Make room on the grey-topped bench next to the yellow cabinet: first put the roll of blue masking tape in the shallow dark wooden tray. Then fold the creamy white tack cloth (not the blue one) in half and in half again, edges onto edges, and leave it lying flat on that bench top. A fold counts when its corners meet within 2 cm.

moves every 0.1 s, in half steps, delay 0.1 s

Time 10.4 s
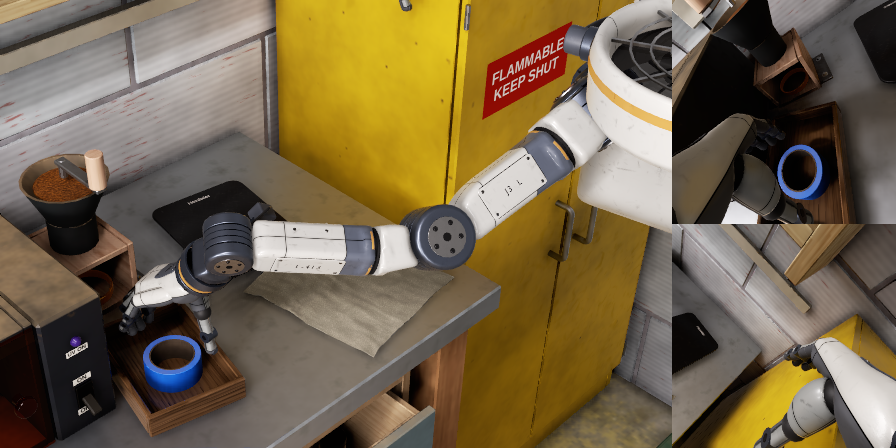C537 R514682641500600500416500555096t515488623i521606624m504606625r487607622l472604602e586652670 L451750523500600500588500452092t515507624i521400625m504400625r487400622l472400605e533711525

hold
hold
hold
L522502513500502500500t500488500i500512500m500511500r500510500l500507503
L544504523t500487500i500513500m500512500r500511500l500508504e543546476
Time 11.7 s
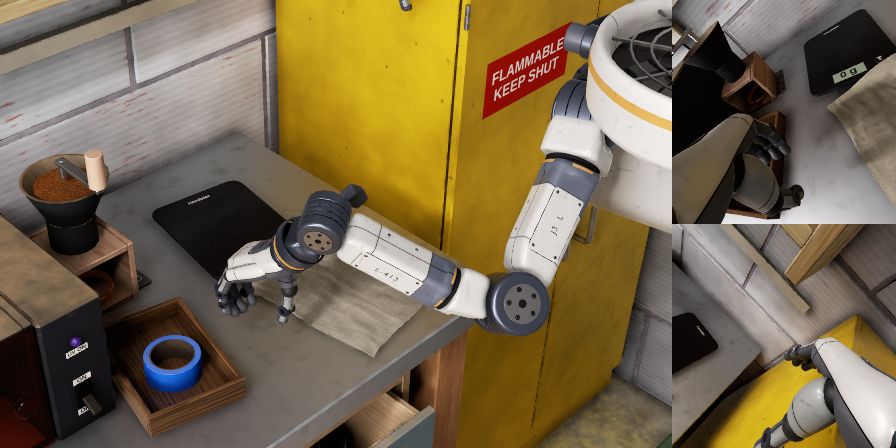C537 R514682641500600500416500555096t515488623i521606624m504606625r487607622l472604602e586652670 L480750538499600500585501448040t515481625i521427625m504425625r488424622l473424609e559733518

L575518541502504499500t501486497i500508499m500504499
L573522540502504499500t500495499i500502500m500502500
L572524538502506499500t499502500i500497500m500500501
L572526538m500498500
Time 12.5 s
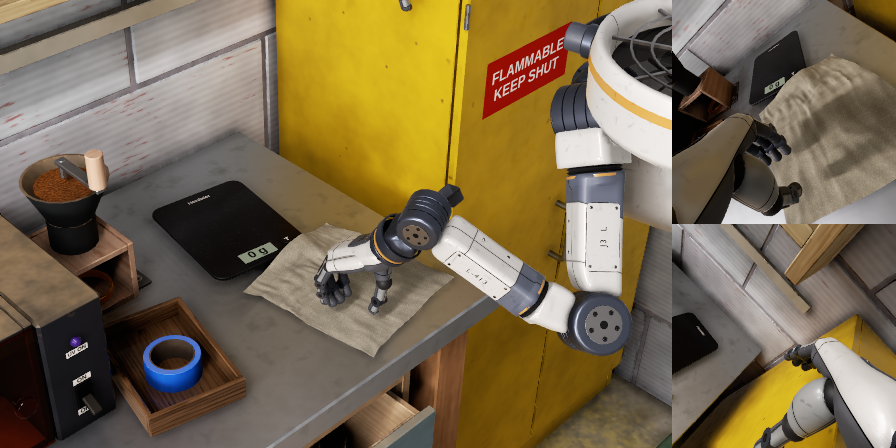C537 R514682641500600500416500555096t515488623i521606624m504606625r487607622l472604602e586652670 L514762555499600500582501442036t515478624i521427625m504428625r488427622l472425609e591744525

L515538508
L505526503
L500512500
L500510500500500497500
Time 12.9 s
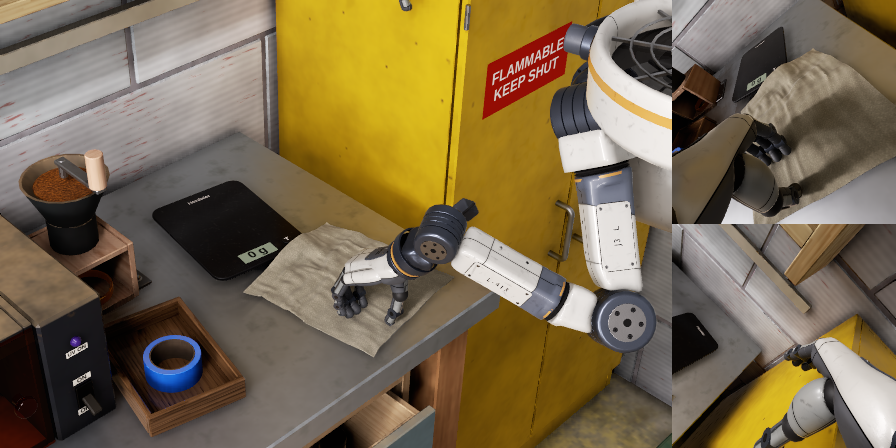C537 R514682641500600500416500555096t515488623i521606624m504606625r487607622l472604602e586652670 L517768557499600500582501443036t514479624i521428625m504428625r488427622l472425609e595745527

hold
hold
Lt501499501
L502506499m500499501
L500504497i500500501
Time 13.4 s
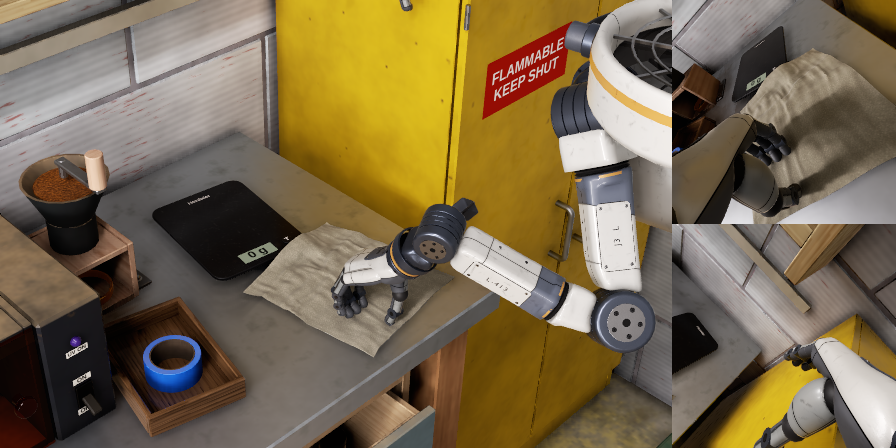C537 R514683641500600500416500555096t515488623i521606624m504606625r487607622l472604602e586652670 L517768557500600500582500443036t514479624i521428625m504428625r488427622l472425609e594745527

L498504486500504500500t502500500m500499500
L498504473500510500500
L497504466500512500500
L497506466502512499500i500500499
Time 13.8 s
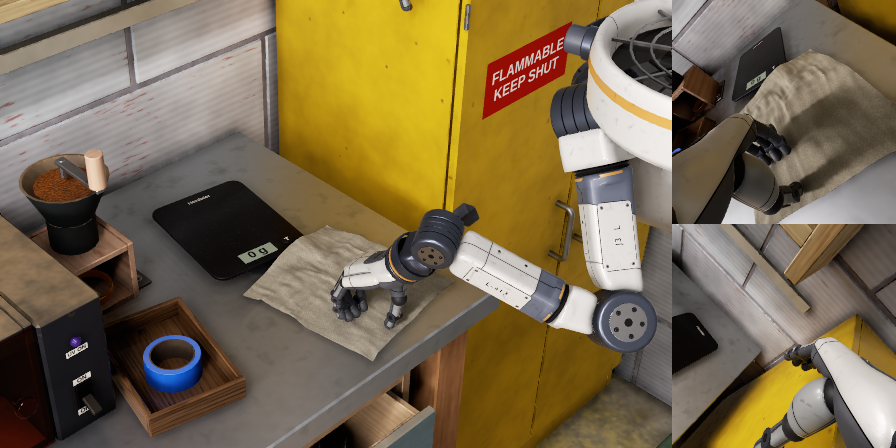C537 R514682641500600500416500555096t515488623i521606624m504606625r487607622l472604602e586652670 L516768553499600500578501438036t516478624i521427626m504427625r488427622l472425609e595743524

L499506464500512500500t499501500
L499504464499512498500i499501499
L497504466499512498500t498503501
L497504469500510500500t497503500m500501500
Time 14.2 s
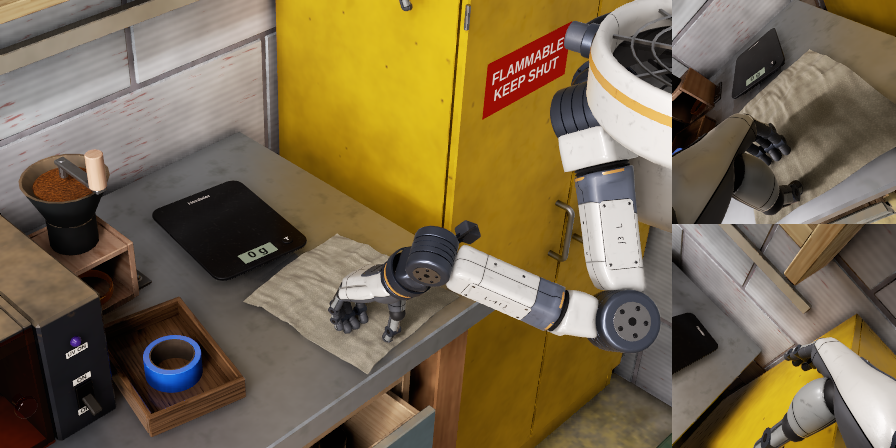C537 R514682641500600500416500555096t515488623i521606624m504606625r487607622l472604602e586652670 L516768547500600500573500432035t517477624i521428625m504427625r488427622l472425609e594741522

L497504479500506500500
L499504490t497504500
Li501500501
Lt498503501
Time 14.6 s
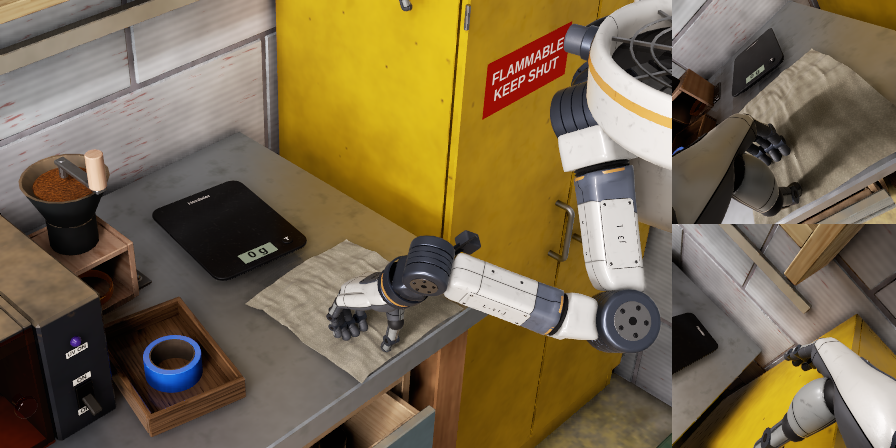C537 R514682641500600500416500555096t515488623i521606624m504606625r487607622l472604602e586652670 L516768544500600500571500429036t515479624i521428625m504428625r488427622l472425609e593740520

hold
L499500498i500499500
L499480498t499503501
L495458504
L481452527t501499500
L466460550
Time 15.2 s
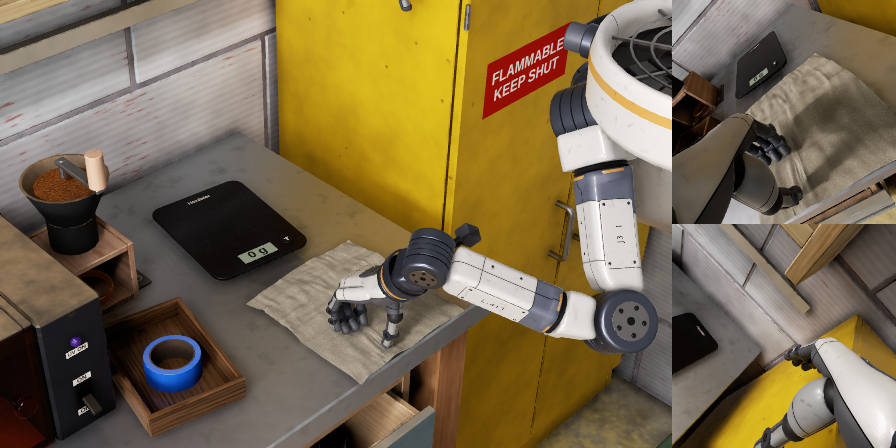C537 R514683641500600500416500555096t515488623i521606624m504606625r487607622l472604602e586652670 L515764544500600500571500429039t513482625i521427625m504428625r488427622l472425609e592739519

L458476565t502497499
L455490570
L453496572
L453496572498500501500e428500517
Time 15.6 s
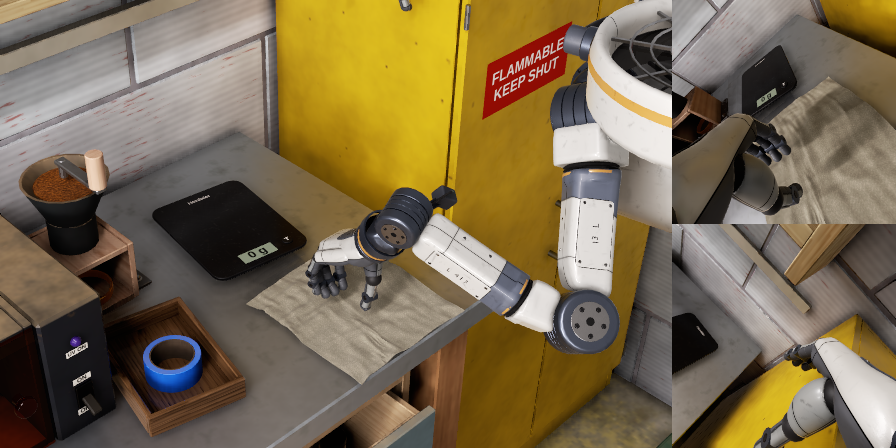C537 R514682641500600500416500555096t515488623i521606624m504606625r487607622l472604602e586652670 L507758557500600500571500429036t515479625i521427625m504428625r488427622l472425609e578738517

L452496573
L453496572
L458496565
L465498554
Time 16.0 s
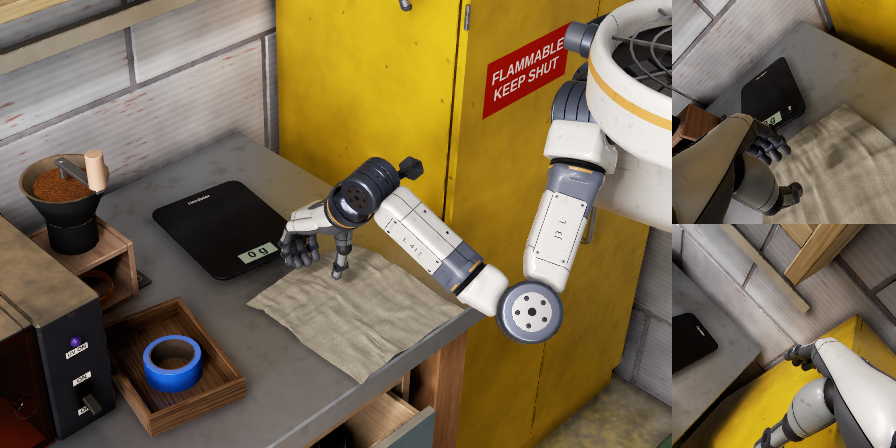C537 R514682641500600500416500555096t515488623i521606624m504606625r487607622l472604602e586652670 L496758574500600499571499429036t515478624i521427625m504428625r488427622l472425609e559737523

L479500531
hold
L501498502
hold
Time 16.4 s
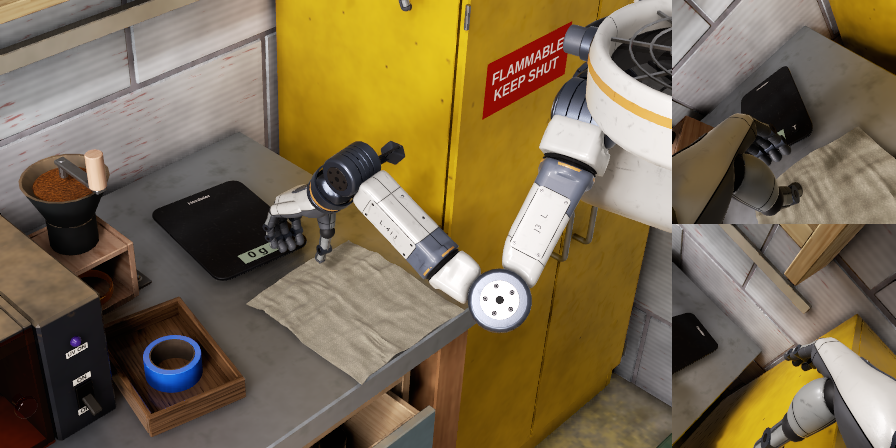C537 R514682641500600500416500555096t515488623i521606624m504606625r487607622l472604602e586652670 L492758580500600499571499429036t515478624i521427625m504428625r488427622l472425609e555736525

L500504500
L496522501500498500500
L491540502500496500500
L491548502
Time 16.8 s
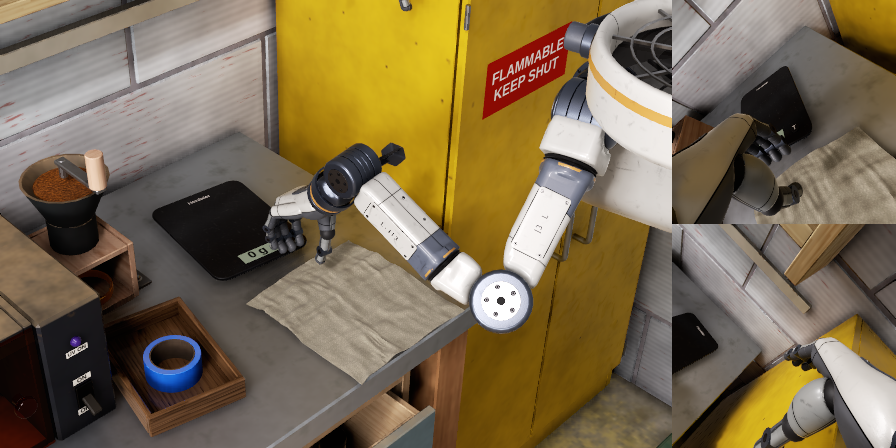C537 R514682641500600500416500555096t515488623i521606624m504606625r487607622l472604602e586652670 L492759580500600500571500430036t515478624i521427625m504428625r488427622l472425609e556737525

L496544501500498500500
L498530501
L500518500
L500508500
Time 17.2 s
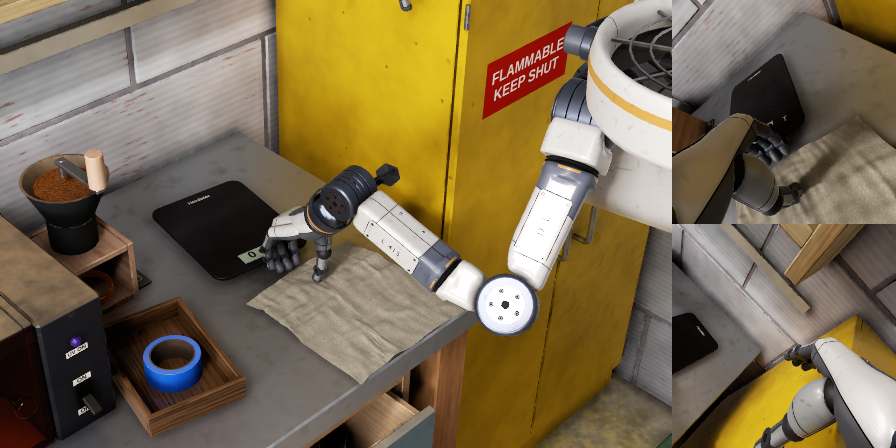C537 R514682641500600500416500555096t515488623i521606624m504606625r487607622l472604602e586652670 L490768580500600500573500431036t515478624i521427625m504428625r488427622l472425609e558740527

hold
hold
Lt500496500i500505500m500505500r500506500l500505500
hold
Lt500496500i500505500m500505500r500506500l500505500
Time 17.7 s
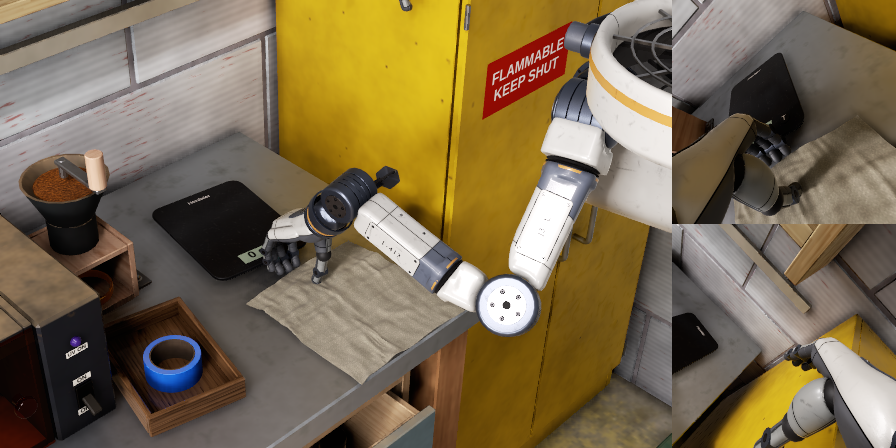C537 R514682641500600500416500555096t515488623i521606624m504606625r487607622l472604602e586652670 L490769580500600500573500431031t515477624i521430626m504431625r488431622l472429609e559740527

Lt500496500i500506500m500505500r500506500l500505500
Lt500496500i500506500m500505500r500506500l500505500
Lt500496500i500506500m500505500r500506500l500505500
Lt500495500i500507500m500505500r500506500l500505500
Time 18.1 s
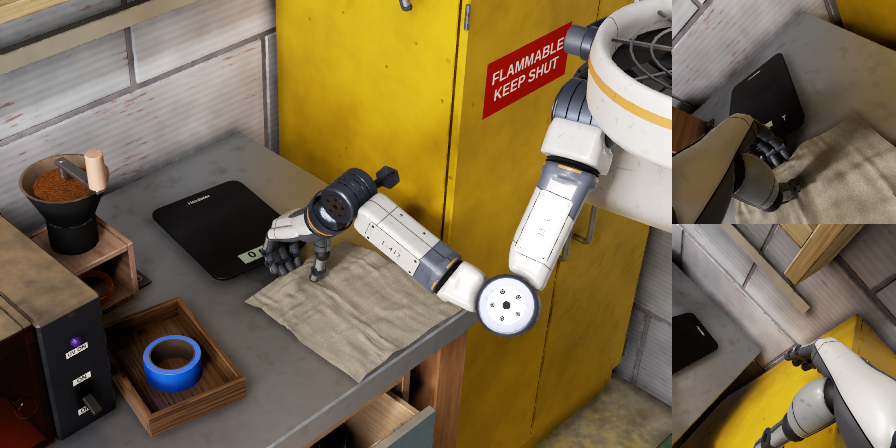C537 R514682641500600500416500555096t515488623i521606624m504606625r487607622l472604602e586652670 L490769580500600500573500431022t515473624i521434626m504437625r488438622l472434609e559740527

L502506499t500495500i500507499m500505500r500506500l500505500
Lt500495500i500508499m500505500r500506500l500505500
Lt500495500i500508499m500505500r500506500l500506500
Lt500495500m500505500r500506499l500506500
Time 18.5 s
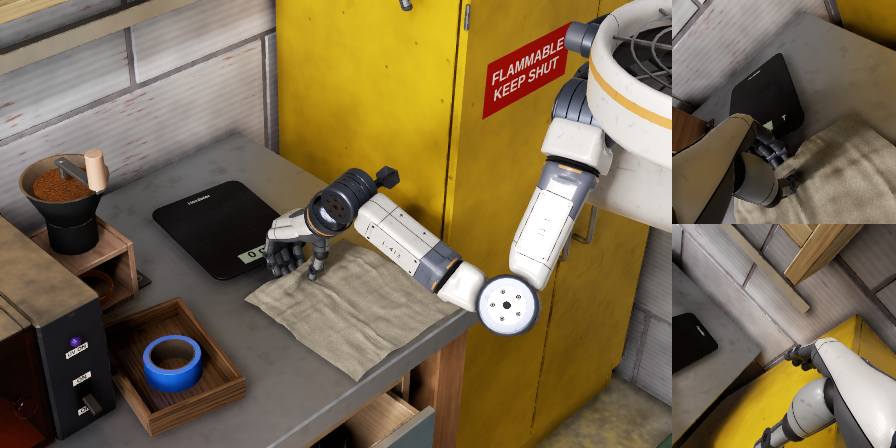C537 R514682641500600500416500555096t515488623i521606624m504606625r487607622l472604602e586652670 L490769580500600500573500431011t515468624i521442625m504443625r487444622l472440609e559740527

Lt500495500i500505500m500505500r500506499l500506500
Lt500493500i500505500m500505500r500506500l501506500
Lt500493499i500505500m500505500l501506500
Lt500492499i500505499m500505500
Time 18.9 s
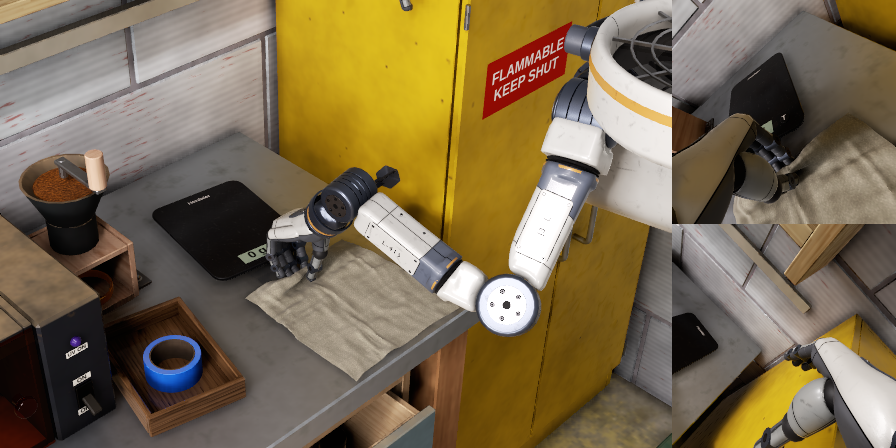C537 R514682641500600500416500555096t515488623i521606624m504606625r487607622l472604602e586652670 L490768580500600500573500431001t515464625i521448626m504449626r487452622l472448610e558740527

Lt500491499i500505499m500504500
Lt500494499i500502499m500501499
Lt502478492i499511496m501506497
Lt504462481i497520491m501511494
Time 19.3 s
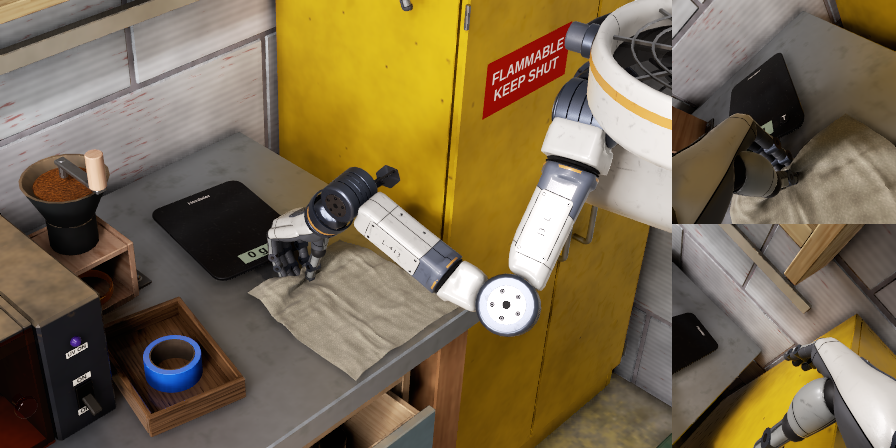C537 R514682641500600500416500555096t515488623i521606624m504606625r487607622l472604602e586652670 L490768580500600500573500431000t515464626i521450626m504451626r487453622l473451609e558740527

Lt507452471i496526486m502515492
hold
hold
Li496526486m502514492
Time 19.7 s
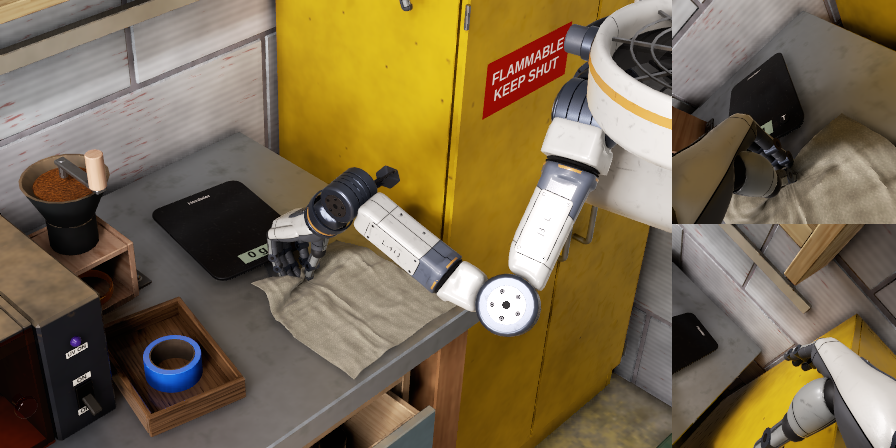C537 R514682641500600500416500555096t515488623i521606624m504606625r487607622l472604602e586652670 L490769580500600500573500431000t515461625i522450626m503452626r487453622l473451609e558740527

hold
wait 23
L503488497
L508468494
L512454487
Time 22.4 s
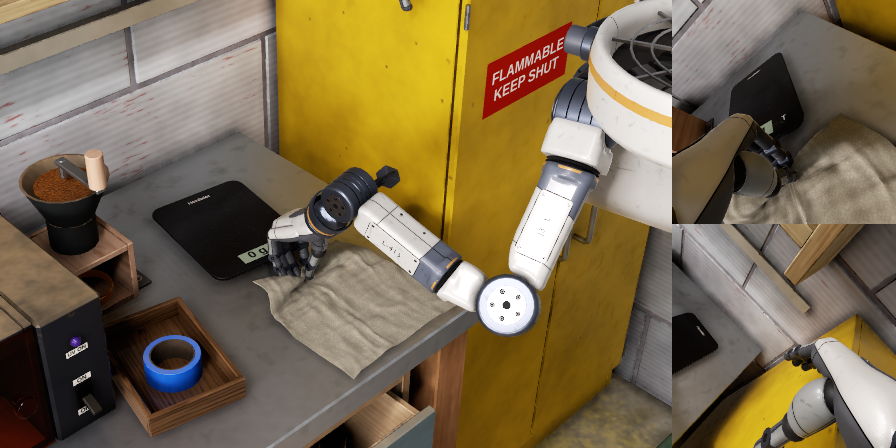C537 R514683641500600500416500555096t515488623i521606624m504606625r487607622l472604602e586652670 L491768580500600500573499431000t515461625i522450626m503452626r487453622l473451609e558739526

L517450483
L520454477
L526458472
L534466469
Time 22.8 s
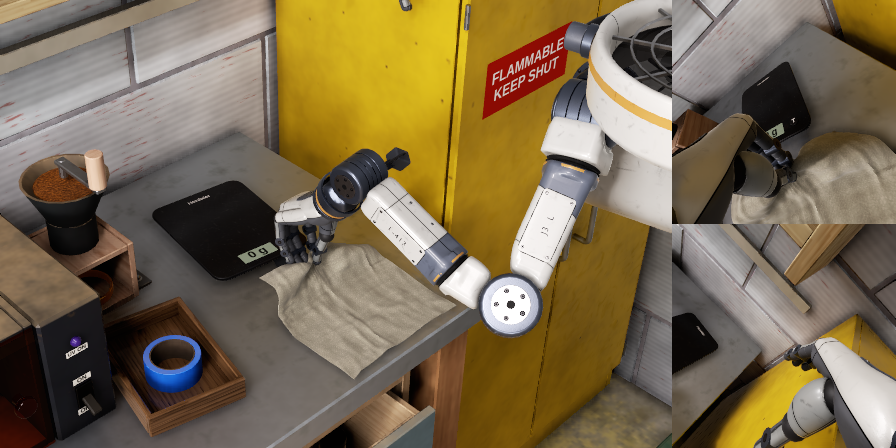C537 R514682641500600500416500555096t515488623i521606624m504606625r487607622l472604602e586652670 L494758576500600500572500431000t515461625i522450626m503452626r487453622l473451609e559736523

L537474466
L537484463
L537490463
L537494463e543512498
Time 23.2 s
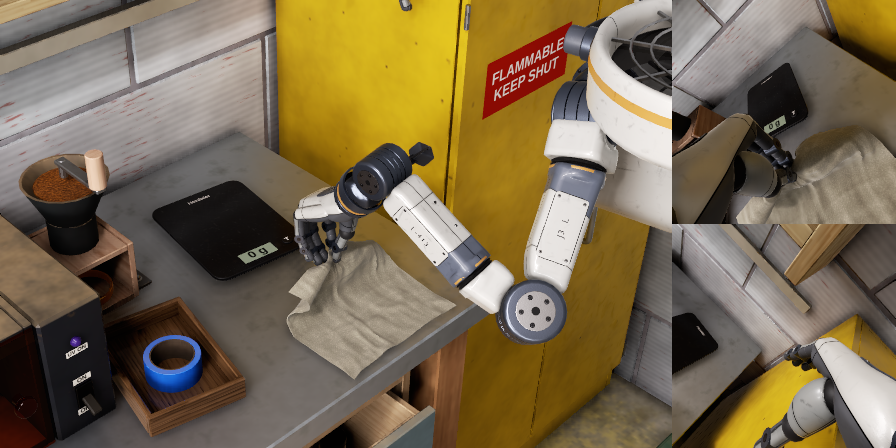C537 R514682641500600500416500555096t515488623i521606624m504606625r487607622l472604602e586652670 L502751569500600500572500431000t515461625i522450626m503452626r487453622l473451609e565736519

L534498469
L520500483
hold
hold
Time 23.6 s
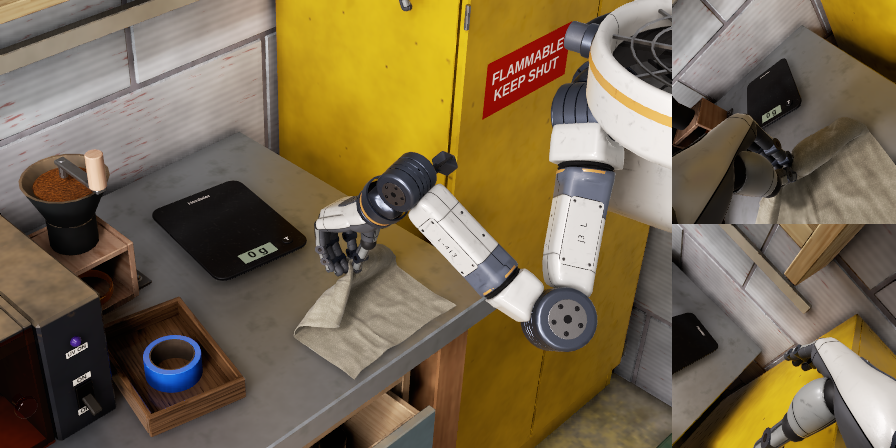C537 R514682641500600500416500555096t515488623i521606624m504606625r487607622l472604602e586652670 L509750563500600499572500431000t515461625i522450626m503452626r487453622l473451609e573738518

hold
hold
hold
hold
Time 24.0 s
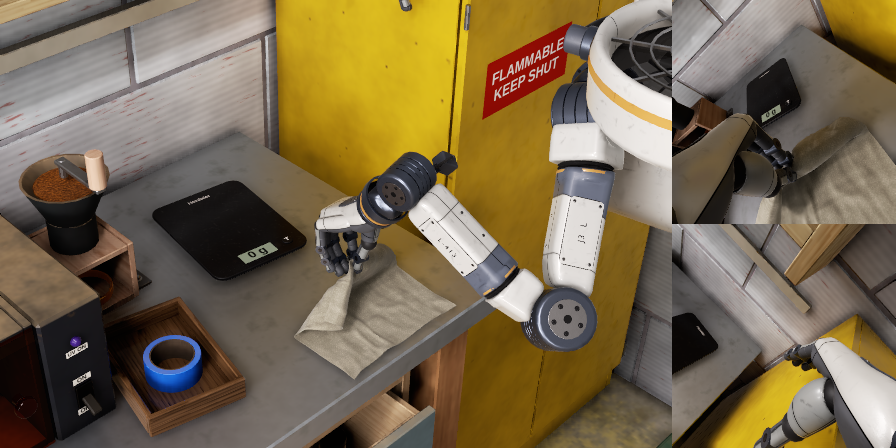C537 R514682641500600500416500555096t515488623i521606624m504606625r487607622l472604602e586652670 L509750563500600499572499431000t515461625i522450626m503452626r487453622l473451609e573738518

hold
hold
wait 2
L503502497511500509500
L505502496521500519500
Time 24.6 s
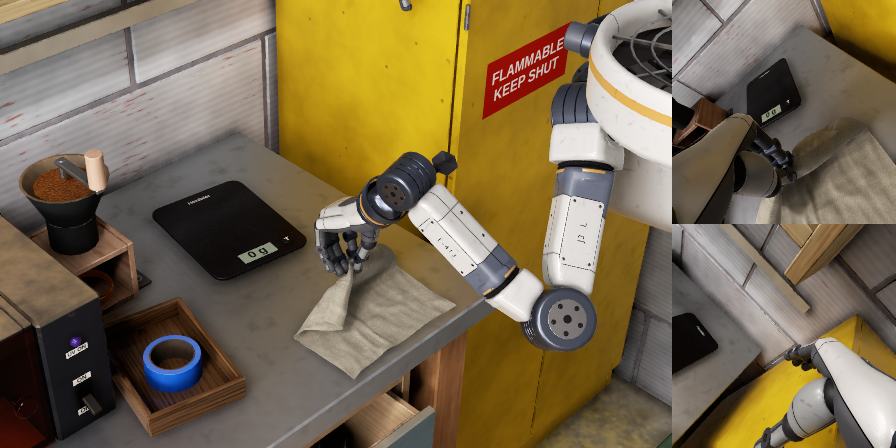C537 R514682641500600500416500555096t515488623i521606624m504606625r487607622l472604602e586652670 L508750563500600499572499431000t515461625i522450626m503452626r487453622l473451609e573738518

L506500495524500525500
L506500495524500525500
L506502495524500525500
L506504495524500525500
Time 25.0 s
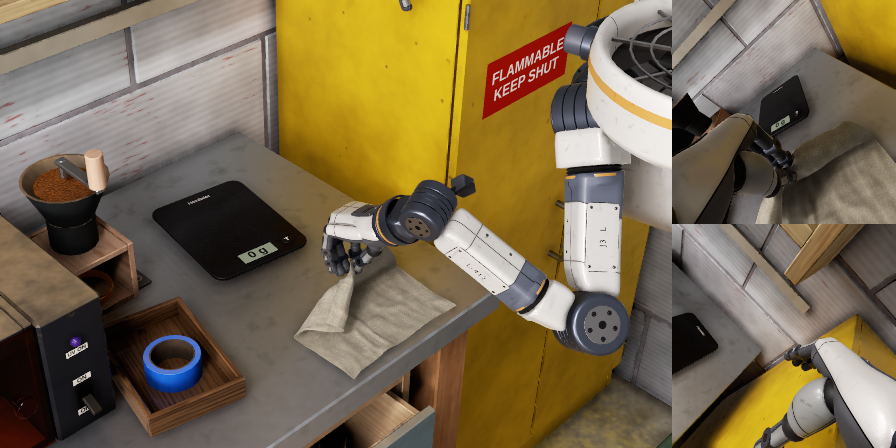C537 R514682641500600500416500555096t515488623i521606624m504606625r487607622l472604602e586652670 L509750562484597516570523433000t515461625i522450626m503452626r487453622l473451609e586744524

L506504495524500525500
L506502495525500526500e552510537
L505502496525500526500e549502527
L505504496524500525500
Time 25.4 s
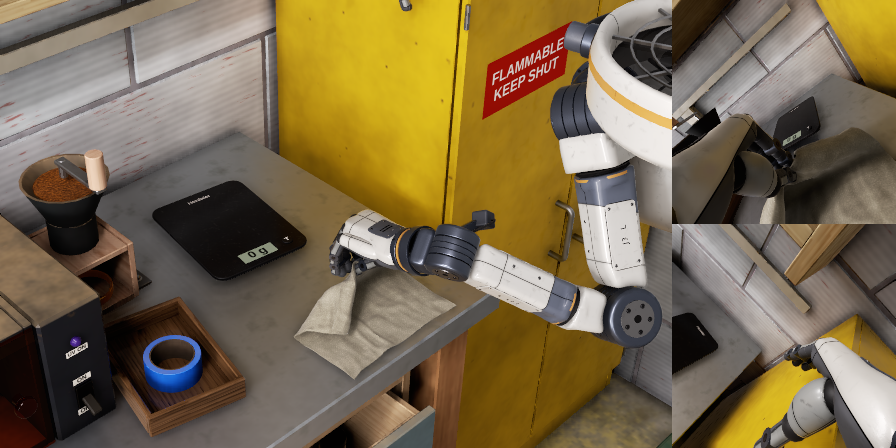C537 R514683641500600500416500555096t515488623i521606624m504606625r487607622l472604602e586652670 L510750562463586535562551440000t515461625i522450626m503452626r487453622l473451609e602747534

L505504496524500525500
L506504498525500526500
L506504498525500526500
L506504498524500525500e509508535
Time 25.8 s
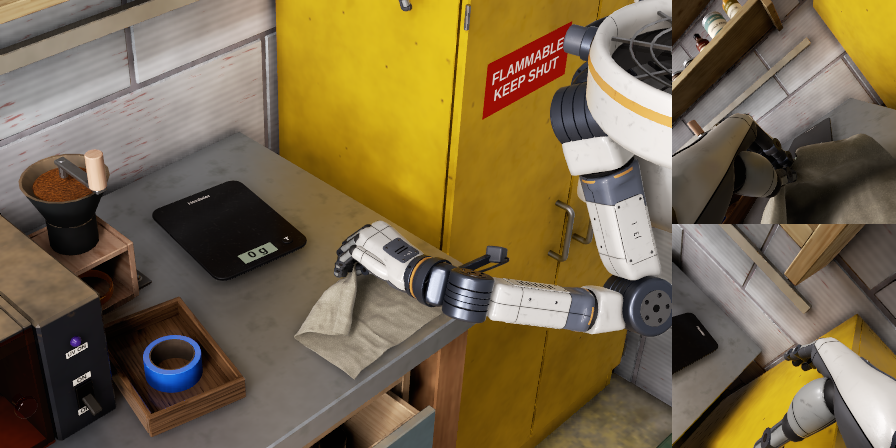C537 R514682641500600500416500555096t515488623i521606624m504606625r487607622l472604602e586652670 L510750561450572548552569450000t515461625i522450626m503452626r487453622l473451609e606749542

L504502499524500525500e508504519
L503504497521500522500e505502512
L502502499512500514500
hold
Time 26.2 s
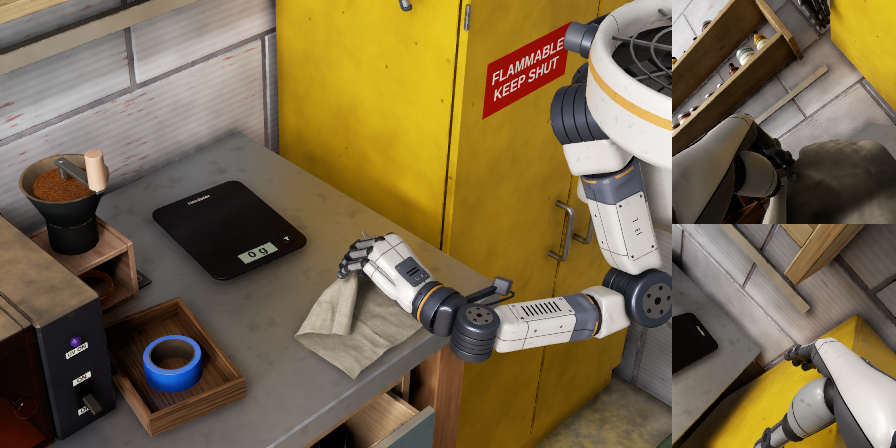C537 R514682641500600500416500555096t515488623i521606624m504606625r487607622l472604602e586652670 L511750561438551559537586465000t515461625i522450626m503452626r487453622l473451609e607751548

hold
hold
hold
hold
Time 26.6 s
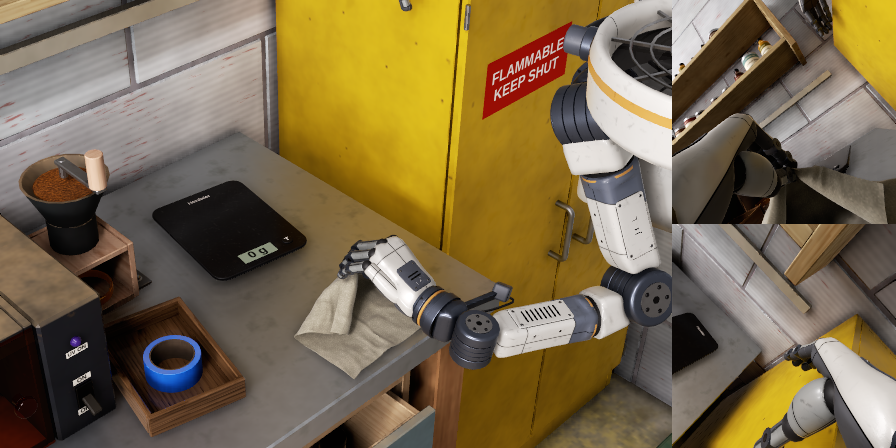C537 R514682641500600500416500555096t515488623i521606624m504606625r487607622l472604602e586652670 L511750561437550559536586465000t515461625i522450626m503452626r487453622l473451609e607751548

hold
hold
hold
hold
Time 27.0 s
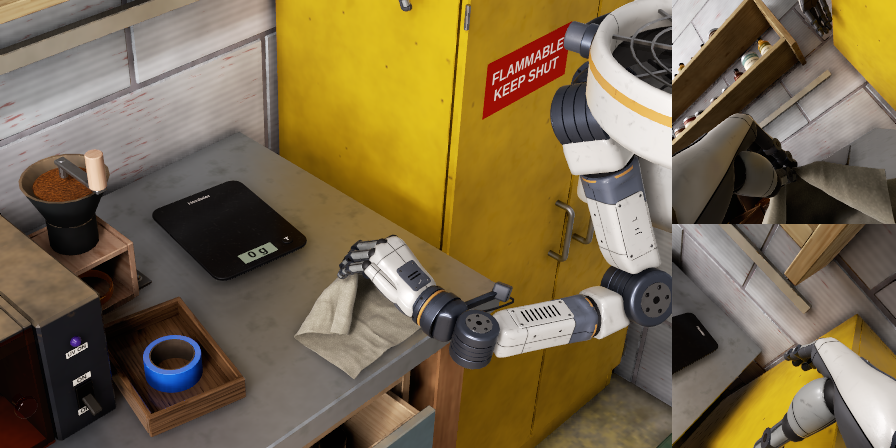C537 R514682641500600500416500555096t515488623i521606624m504606625r487607622l472604602e586652670 L511750561437550559537586465000t515461625i522450626m503452626r487453622l473451609e607751548

hold
hold
L510508487499500498500e513490481
L519518476496500495500e524482469
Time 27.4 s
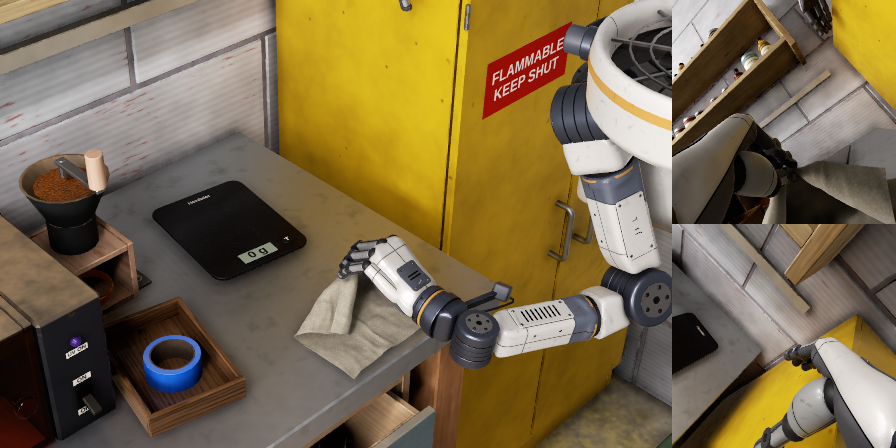C537 R514682641500600500416500555096t515488623i521606624m504606625r487607622l472604602e586652670 L511750561437551559537586465000t515461625i522450626m503452626r487453622l473451609e607751548

L523522472495500494500e523484475
L525524474495500494500e520488486
L526526475495500494500e520484483
L525530476495498494500e522480479
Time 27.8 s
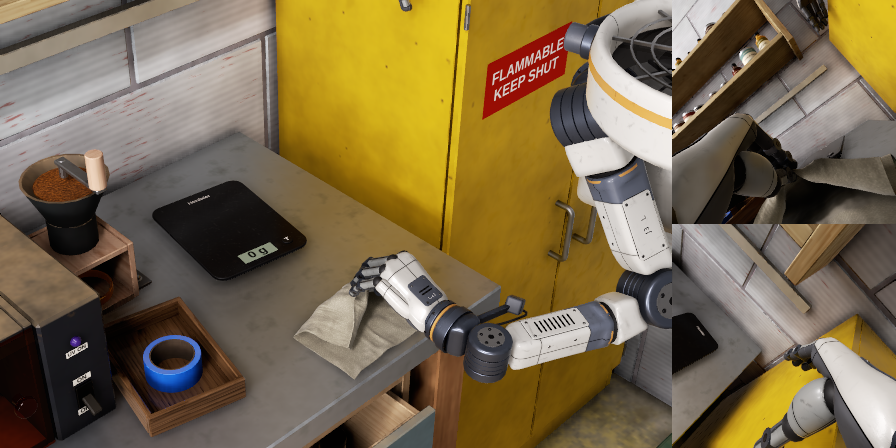C537 R514683641500600500416500555096t515488623i521606624m504606625r487607622l472604602e586652670 L516755555439555558540584462000t515461625i522450626m503452626r487453622l473451609e611748543

L522532479495498494500e515484484
L520532480495500494500
L518530484496500495500
L517526486496500495500
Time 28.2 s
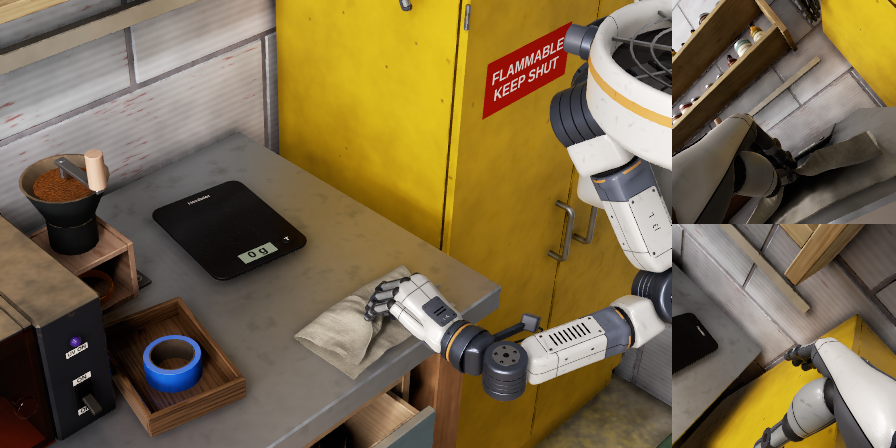C537 R514682641500600500416500555096t515488623i521606624m504606625r487607622l472604602e586652670 L521762550442560555544580459000t515461625i522450626m503452626r487453622l473451609e615744540

L511514491
hold
L500500500
hold
hold
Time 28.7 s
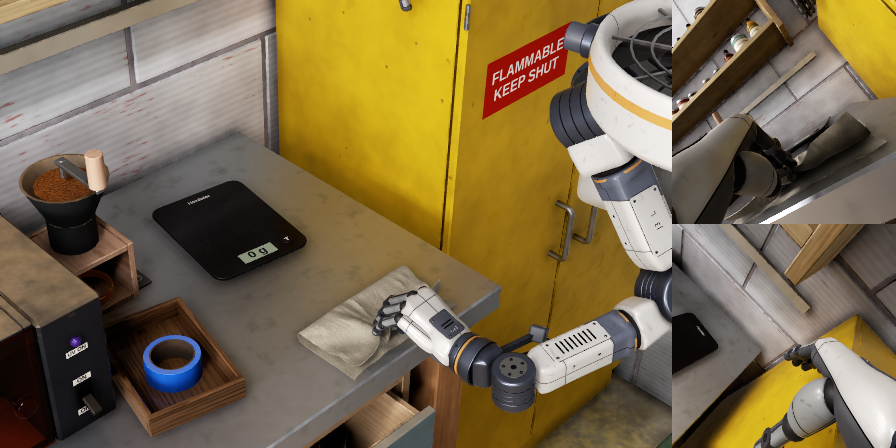C537 R514682641500600500416500555096t515488623i521606624m504606625r487607622l472604602e586652670 L523765548443562554546578458000t515461625i522450626m503452626r487453622l473451609e616744540

Lm502514492
Lt505465481i498518491m501507494r500496500l499497500
Lt502489494i499499499m501494498r500492500l499491500
Lt501507499i500489500m501488499r499481502l500485500
Lt501511500i501487500m501487500r500486500l500487500
Lt501513501i500488499m501488501r500492499l501493500
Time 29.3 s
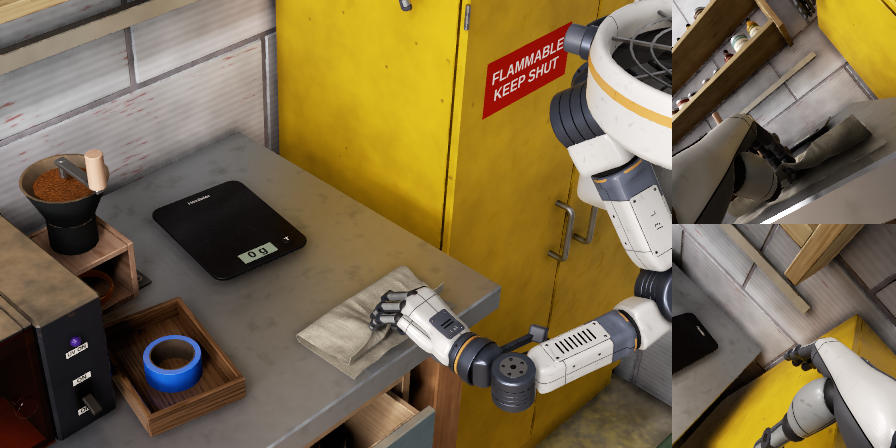C537 R514682641500600500416500555096t515488623i521606624m504606625r487607622l472604602e586652670 L523765548443562554545579458003t515461623i521444625m504443624r487440623l472440609e616744540

Lt500507501i500494500m500495501l500497500
Lt500501500i500499500m500499500
Li500502500
Li500502500m500501500
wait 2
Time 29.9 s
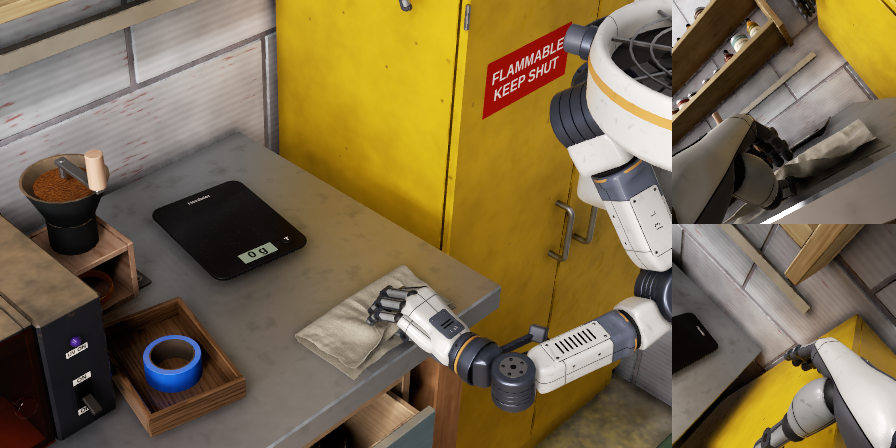C537 R514682641500600500416500555096t515488623i521606624m504606625r487607622l472604602e586652670 L523765548443562554545579458018t515470624i521437625m504436625r487436621l472434609e616744540

L502500499
L508498491
L517494483
L520486480
L522478479
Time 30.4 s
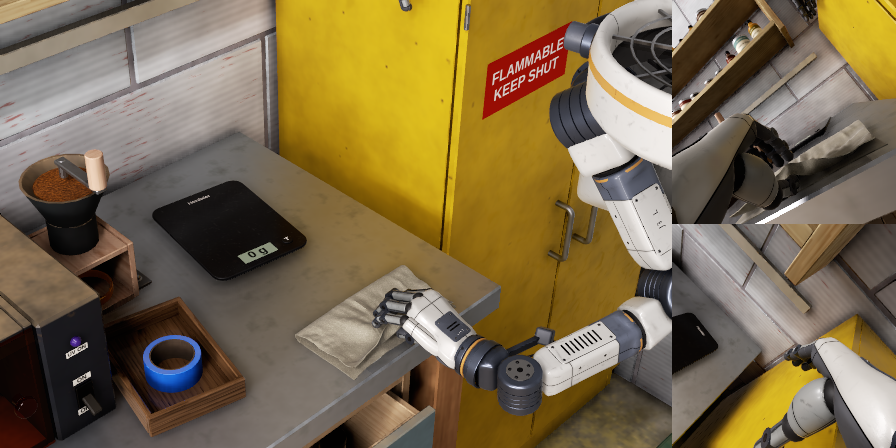C537 R514682641500600500416500555096t515488623i521606624m504606625r487607622l472604602e586652670 L525764546443562554545578458018t515470624i521437625m504436625r487436621l472434609e617743539

L518470482e521478482
L515468487e520476480
L509480492
hold
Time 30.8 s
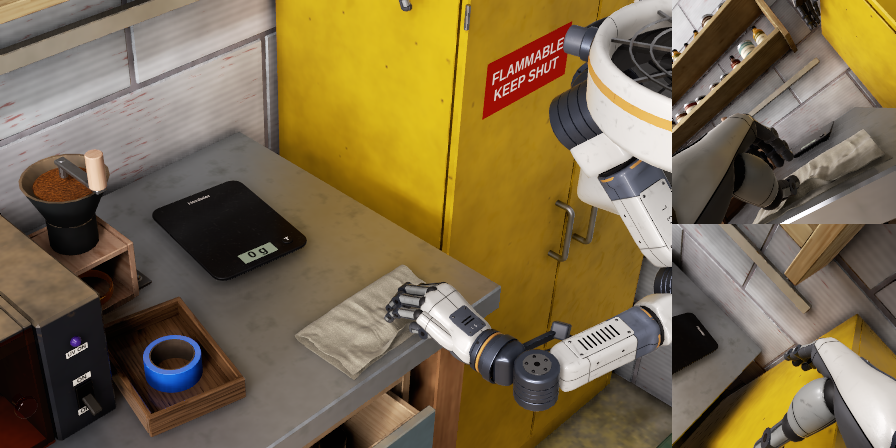C537 R514682641500600500416500555096t515488623i521606624m504606625r487607622l472604602e586652670 L529758543443562554545578458018t515470624i521437625m504436625r487436621l472434609e621739536

L500500500
hold
L498498501498502501500t500507500i500493500m500494500r500493500l500493500
L497492500493510501500t500514500i500485500m500486500r500488500l500487500
L494486500486518499500r500488500l500487500
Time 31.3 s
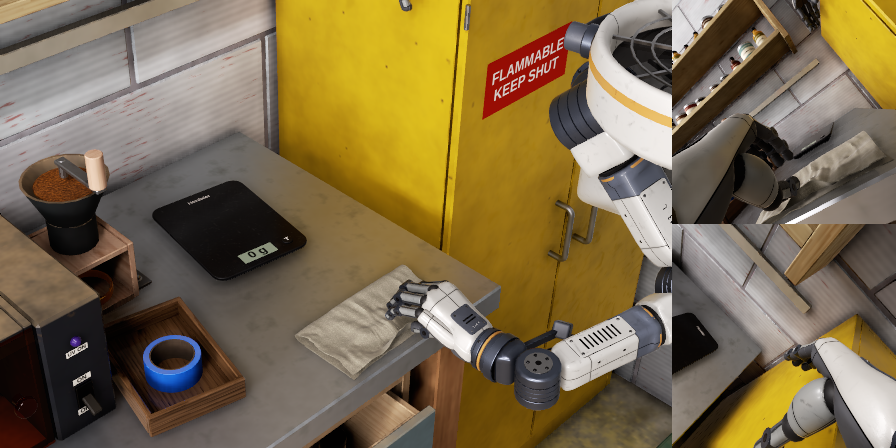C537 R514682641500600500416500555096t515488623i521606624m504606625r487607622l472604602e586652670 L529757542443562554544578456024t515473624i521433625m504433625r487433621l472431610e621738536

L494486500482524500500i500492500r500491500
L493486501482528500500
L490488501480530498500
L489490502479530500500
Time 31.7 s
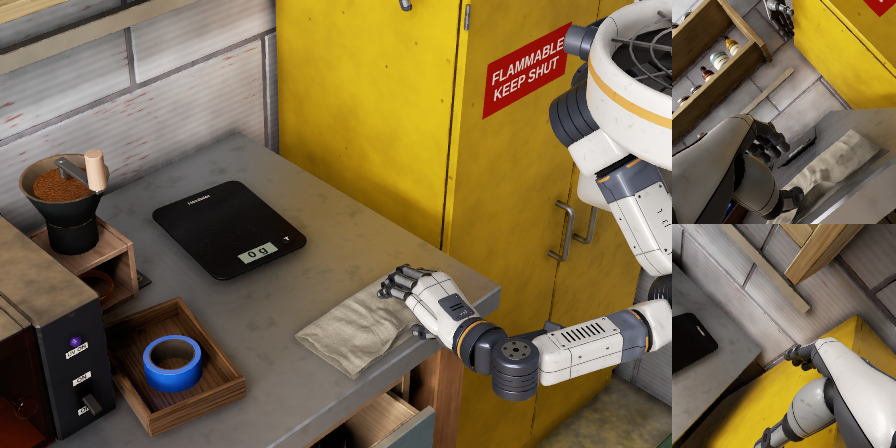C537 R514682641500600500416500555096t515488623i521606624m504606625r487607622l472604602e586652670 L528754543455570555535571439046t515483624i521423625m504423625r487422621l472420610e616736527

L488490505479530500500
L487490503480530498500
L487494503480530498500
L485494505480530501500e452474459
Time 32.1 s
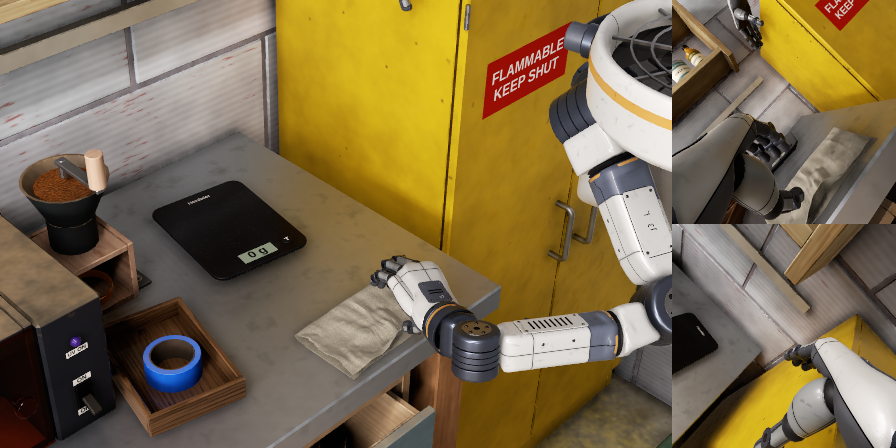C537 R514682641500600500416500555096t515488623i521606624m504606625r487607622l472604602e586652670 L526753544468579552519560422046t515484624i521423625m504423625r487422621l472420610e607732517

L485494505480528501500
L485494505479528500500
L485496505479530500500
L485498505480530498500
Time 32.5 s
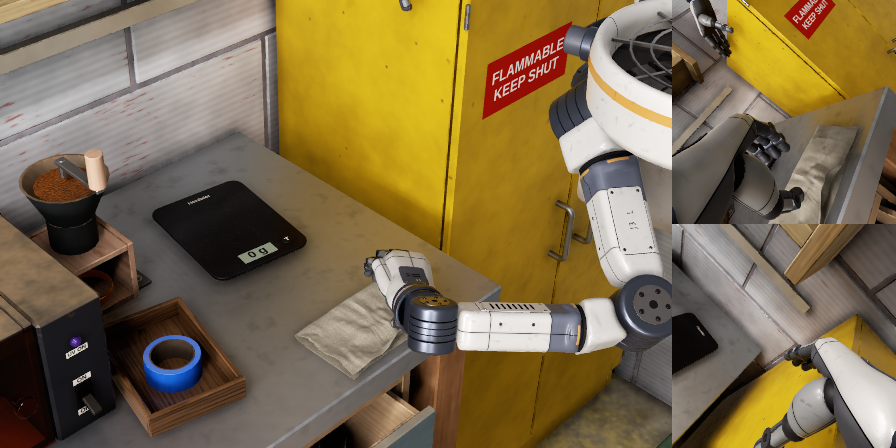C537 R514682641500600500416500555096t515488623i521606624m504606625r487607622l472604602e586652670 L523752545479587545500546411046t515484624i521423625m504423625r487422621l472420610e596726508

L484498506480530498500
L484496506480530501500
L487498506480530501500
L487498506479528500500
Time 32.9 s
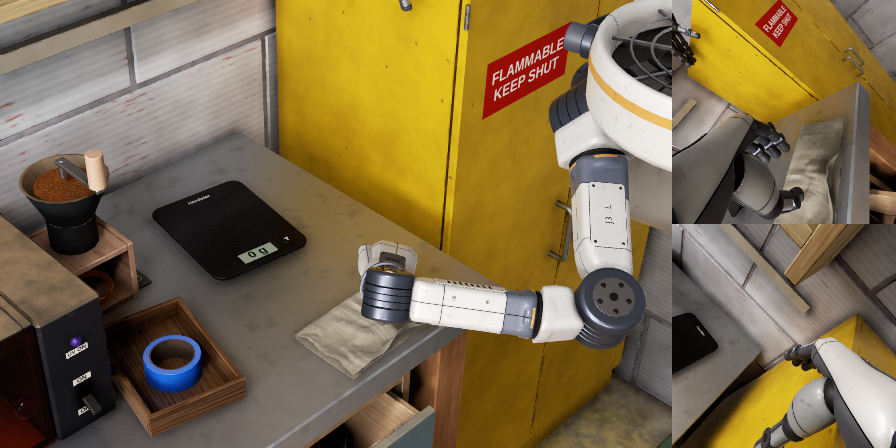C537 R514682641500600500416500555096t515488623i521606624m504606625r487607622l472604602e586652670 L520752546489593535479532408046t515484624i521423625m504423625r487422621l472420610e583721504

L485498505479528500500e444462490
L487498506480530498500
L487498506480530498500
L485498507480528501500
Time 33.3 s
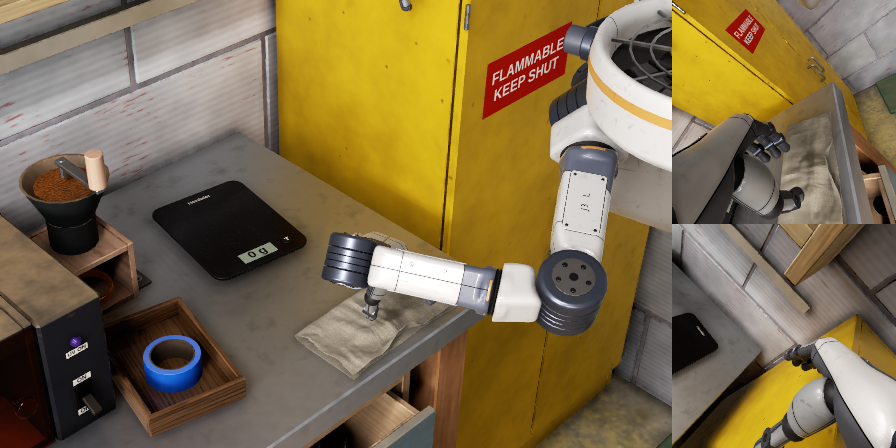C537 R514682641500600500416500555096t515488623i521606624m504606625r487607622l472604602e586652670 L518752546497598522458519411046t515484624i521423625m504423625r487422621l472420610e571713502

L485498507480528501500
L487498506479530500500
L488498505480528498500
L490498506483526499500
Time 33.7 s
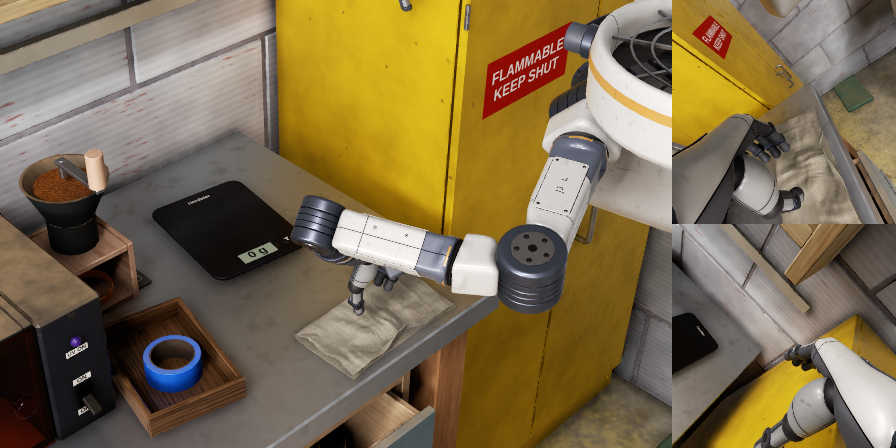C537 R514683641500600500416500555096t515488623i521606624m504606625r487607622l472604602e586652670 L515752547500600507439505421046t515484624i521423625m504423625r487422621l472420610e559705503

L493500504490516501500
hold
L500500500
hold
L501502502
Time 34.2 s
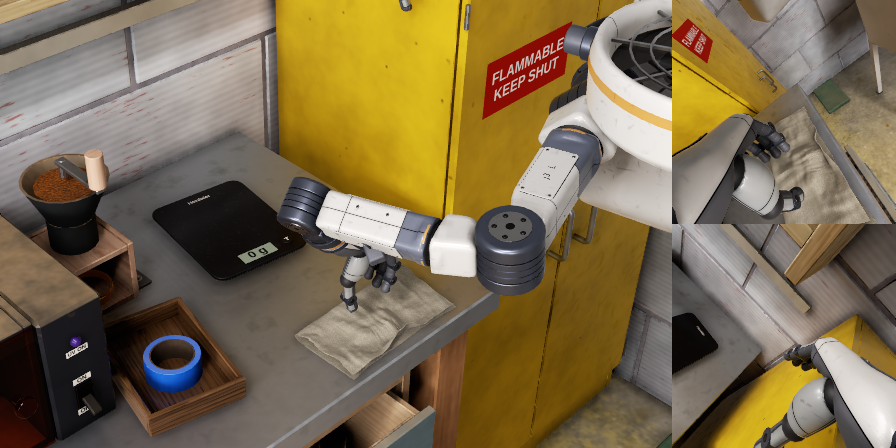C537 R514682641500600500416500555096t515488623i521606624m504606625r487607622l472604602e586652670 L514752548501600500432501427046t515484624i521423625m504423625r487422621l472420610e553700505

L506518510
L513536521500502500500
L515544527
L515546527
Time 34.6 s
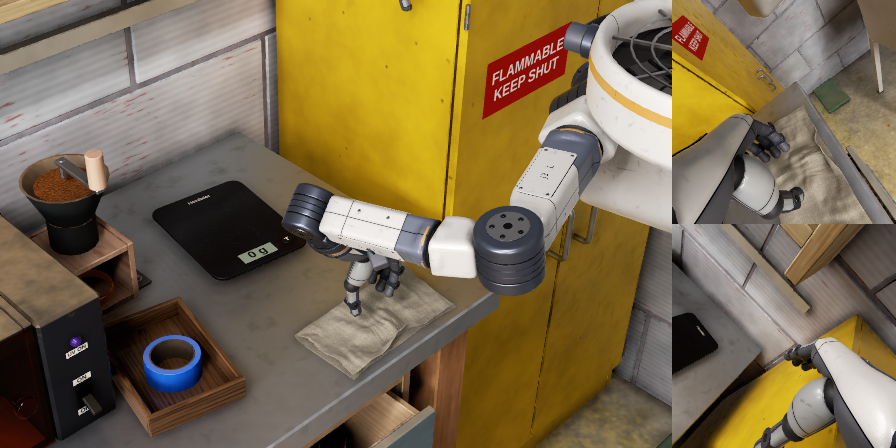C537 R514682641500600500416500555096t515488623i521606624m504606625r487607622l472604602e586652670 L516759552501600500431501428046t515484624i521423625m504423625r487422621l472420610e552700505

L513546521
L508544512
L502532506
L500518503
